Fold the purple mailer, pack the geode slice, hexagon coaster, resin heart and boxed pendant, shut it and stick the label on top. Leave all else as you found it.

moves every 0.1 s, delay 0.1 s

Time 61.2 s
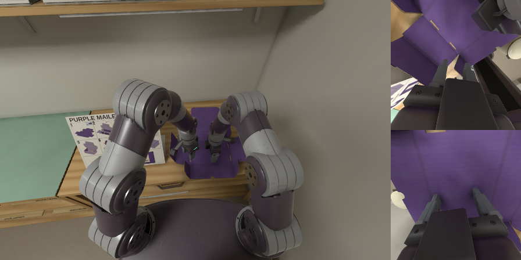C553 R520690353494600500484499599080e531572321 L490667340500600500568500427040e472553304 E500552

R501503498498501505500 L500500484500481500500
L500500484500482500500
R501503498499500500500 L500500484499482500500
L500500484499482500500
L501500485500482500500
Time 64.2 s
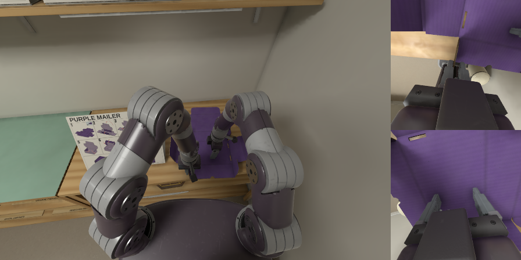C553 R520690359487599500497500600080e534574324 L492679323500600499600500504016e478557303 E500552

hold
hold
hold
hold
hold
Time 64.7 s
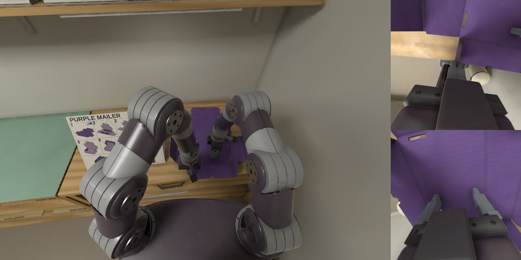C553 R520690359487599500497500600080e534574324 L491679323500600499600500503002e478557303 E500552

L501499501
L501497503
L501495506
L500492510
L501490514
L502489518
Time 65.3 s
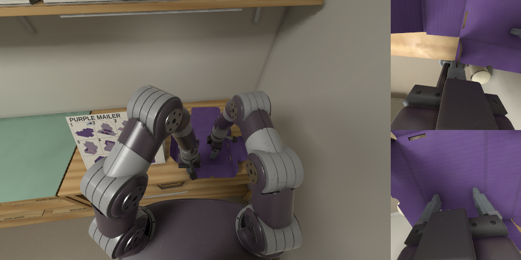C553 R520690359487599500498499600080e534574324 L491678324499600497600501503002e478556304 E500552

L502489522
L502490524
L502492523
L502494517
hold
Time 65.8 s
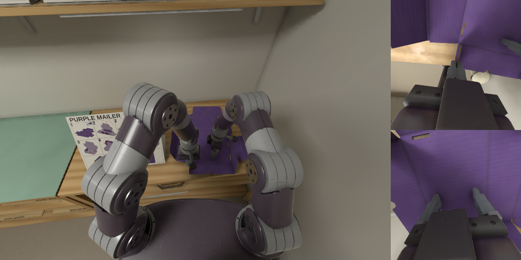C553 R521690360487599500498499600079e534574324 L491674332499600495600501502003e476556306 E500552

hold
hold
L502498504504499499507
L501499503504501499500
L500498505
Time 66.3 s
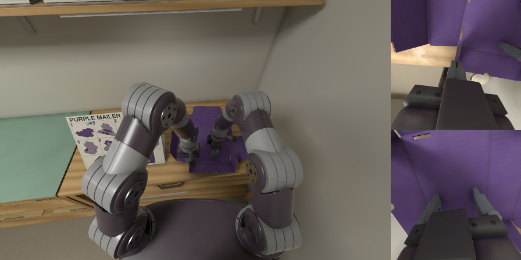C553 R520690360487599500498499600079e534574324 L491673334499600498600501501003e475556306 E500552

L501497510502500499500
L501496517
L501497522
L501499523
L501500521
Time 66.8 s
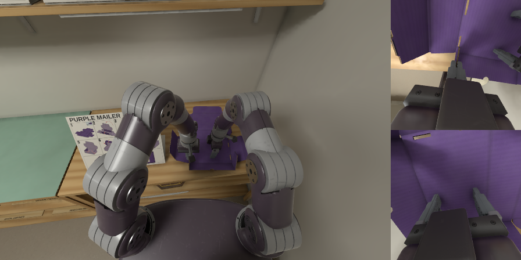C553 R520690360487599500498499600079e534574324 L490672341500600498600500500003e474557308 E500552

L501500514
hold
hold
hold
L501500503501499500504
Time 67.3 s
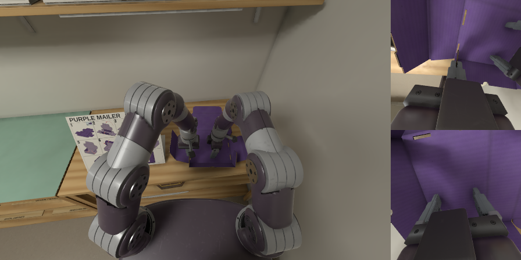C553 R520690360487599500498499600079e534574324 L490673345500600499600500500003e474558310 E500552

L500501505
L500503510
L501506516
L501509519
L501512520
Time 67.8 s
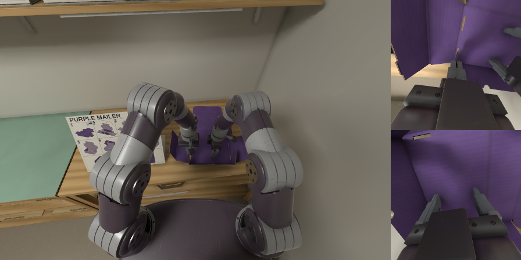C553 R521690360487599500498499600079e534574324 L490674349500600497600500499003e474561313 E500552

L501514519
L501515516
L500516513
L500515510
L500513507
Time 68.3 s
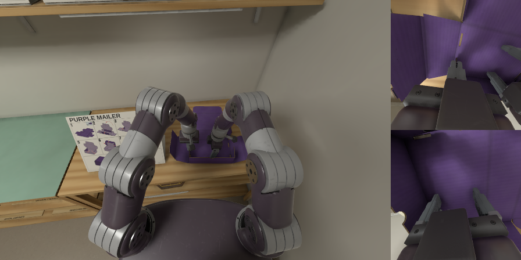C553 R520690360487599500498499600079e534574324 L490680358500600497600500500003e474568319 E500552

L500510503
hold
R500506495
hold
hold
R501498495499500500460 L500507502501499500490
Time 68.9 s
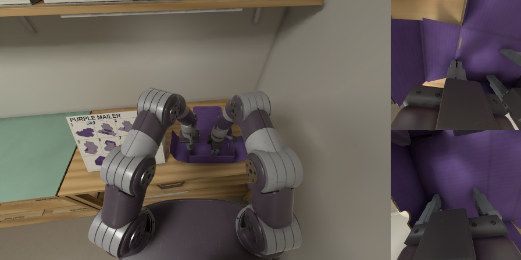C553 R520690360487599500497499600079e534574324 L491681359500600499600500500003e475570321 E500552

R502488495499501499460 L500505502
R503472498500502498462 L500504501
R503460497500502496500
R503458490499501493500
R503462483499501492500
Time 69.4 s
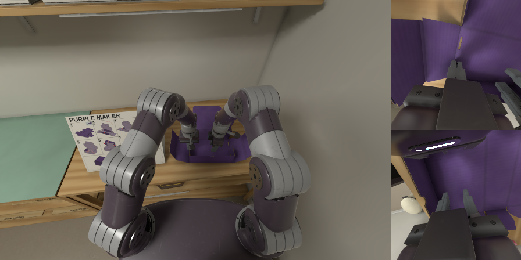C553 R522677357491600500500500600035e534566318 L490681359501600499600499501002e474569320 E500552

R502474474500500493500
R501488467500500495500
R500506470
R500521478
R500531488
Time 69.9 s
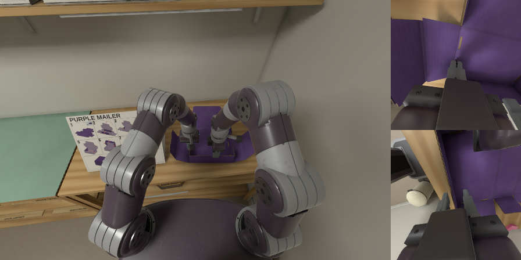C553 R522671343500600501501499600035e532555307 L491681359501600499600499501002e474570321 E500552

R500535495
R500529499
R500520500500500500490
R500514500
R500511500500500500496
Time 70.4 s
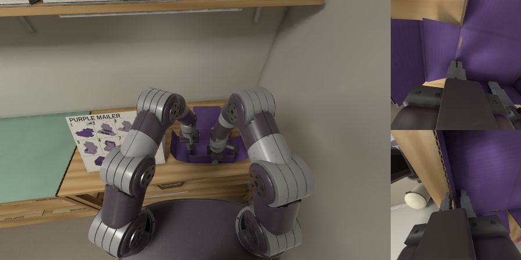C553 R522686341500600499501501600025e530565314 L491681359501600499600499501002e474570320 E500552

R500507500
hold
R500500500
R500499500500500500480
hold
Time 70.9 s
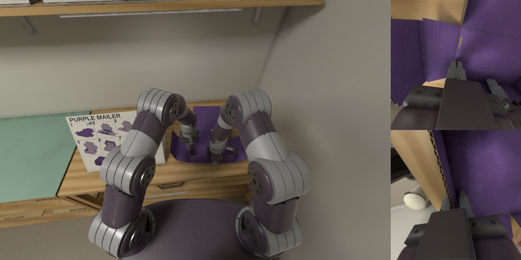C553 R522689342500600499500501600009e529567316 L491681359501600499600499501002e474570320 E500552

L499504499501500501500
R500499500501500500500
hold
L500502499
L500501499
R500499498501499500500 L499501496501498500500
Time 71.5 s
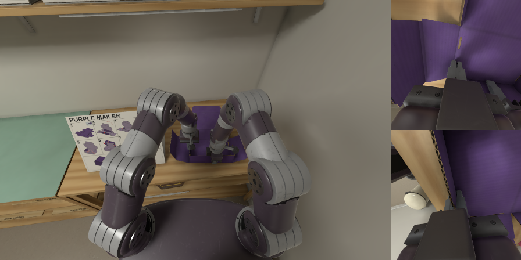C553 R523688341500600499500501600007e529567316 L491681359500600499600500500002e474569320 E500552

R501499496501498500500 L499501493
R502499492500497500500 L500501488500497501500
R503499491500496500500 L500501484500495501500
R503499490500495500500 L500501483500495500500
R503499489500495500500 L500501482499495500500
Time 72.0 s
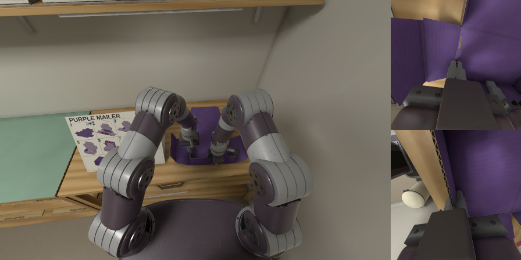C553 R524689338500600500495500600007e530566315 L491681354501600501600499506002e475567318 E500552

R502499491500496500500 L500501485499496501500
R502500493500497500500 L500501488499497501500
R501504496 L500501493
R500509498
R500510498 L500502497499499500500
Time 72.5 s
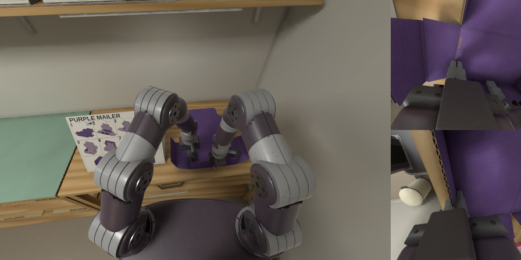C553 R525689336500600500489500599007e530566314 L491681350500600501599500511002e475565316 E500552

hold
hold
R500509498 L499502497499500501523
R500507498 L499500497
L500492497
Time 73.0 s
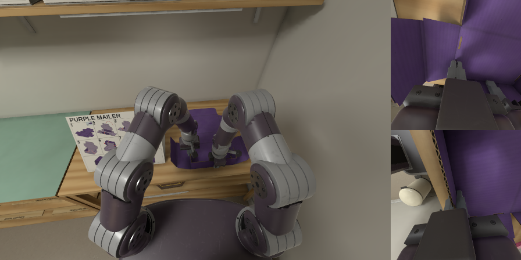C553 R525689336500600500489500599007e530566315 L491681350500600501599500511016e475565316 E500552

L500481500
L500473502500503500500
L499472505499507500500
L498480508499512500500
R500507499 L498492511500516500500
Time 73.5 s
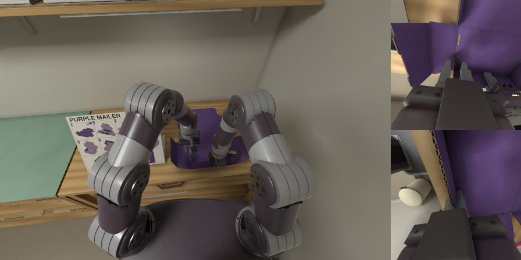C553 R525689336500600500489500599007e530566315 L491670351500600500600500504025e473559312 E500552

L498498512500518500500
L498499512500518500540
L498499513500519500540
L498499513501519501540
L498500512501519501522
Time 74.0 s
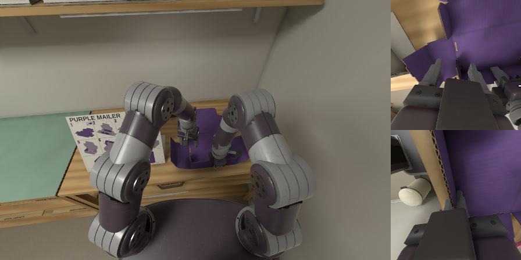C553 R525689336500600500489500599007e530566314 L490669358500600500595500469079e472560314 E500552

L498499512500519500500
L498499512500519500500
L498499513501518500500
L499499513501519500500
L498500512500519500500
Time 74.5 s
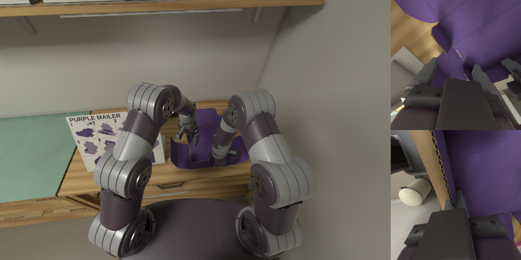C553 R525689336500600500489500599007e530566314 L489668364499600501578501437088e472563317 E500552

L498500512500518500500
L498499512501518500500
L498499512501519500500
L498499512500519500500
L498499513500519500500
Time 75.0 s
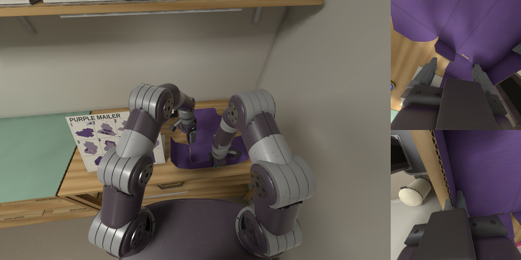C553 R525689336500600500489500599007e530566314 L488668371499600501550502414088e471566320 E500552

L498499513501519500500
L499499512501518500500
L499499511501517501500
L499500509500514501500
L499500506500509500500
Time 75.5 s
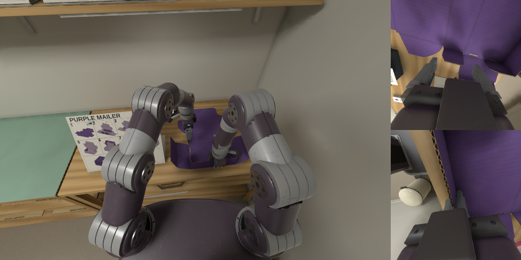C553 R525689336500600500489500599007e530566314 L487668377499600502518502402088e470570323 E500552

hold
L500499501501501500500
hold
hold
L500515501498501499500
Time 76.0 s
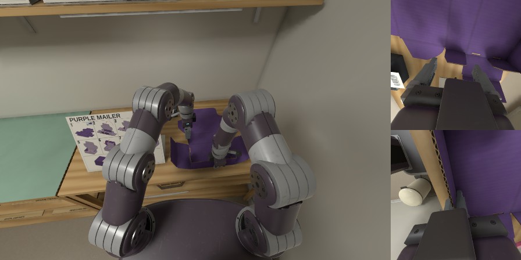C553 R525689336500600500489500599007e530566314 L487668379499600503512503401088e470570324 E500552

L500529501497501499500
L500533501
L500529499
L500519495
L500509494
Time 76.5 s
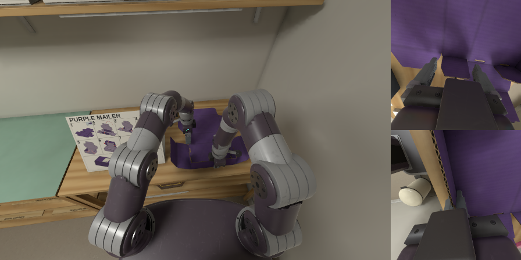C553 R525689335500600500489500599007e530566314 L487682379500600500511500401088e471579328 E500552

L501503494
L501500494
L500496494
L500493493
L501492492
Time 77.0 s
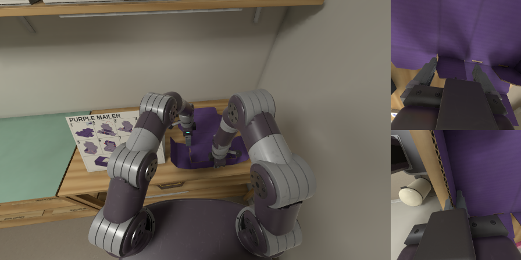C553 R525689335500600500489500599007e530566314 L487682376500600501511501401089e472579327 E500552

L501492491
L500495492
hold
L500501496
hold
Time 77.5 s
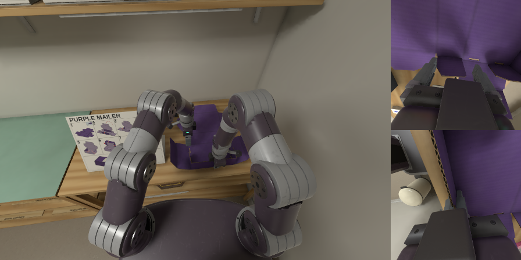C553 R525689335500600500489500599007e530566314 L487679374500600502511502401089e472575325 E500552

L500500495
L500496492498499500500
L501492488498498500500
L501490484
L501490481
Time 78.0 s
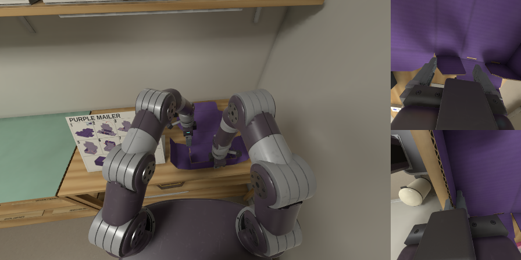C553 R525689335500600500489500599007e530566314 L488676372500600502513502401090e472572324 E500552

L502492480
L502494479
L502496477
L502498476
L502500476
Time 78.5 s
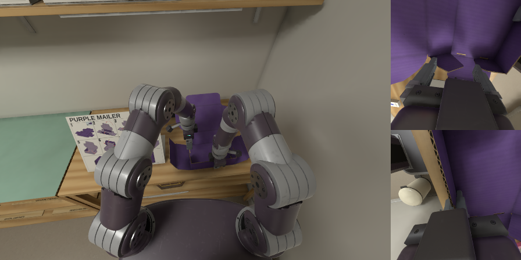C553 R525689335500600500488500599007e530566315 L489671364500600503513503401089e472565318 E500552

L502503477
Re499506503 L501505478e503494497
L501507480
L501507484
L501507488496500500500
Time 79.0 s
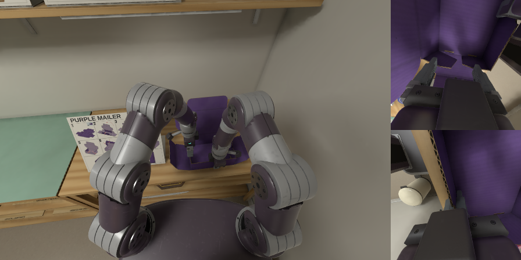C553 R525690336500600500488500599007e530567315 L490672354500600502513502401088e473561314 E500552

L500509493
L500511497
hold
L499510500497500499500
L499509501
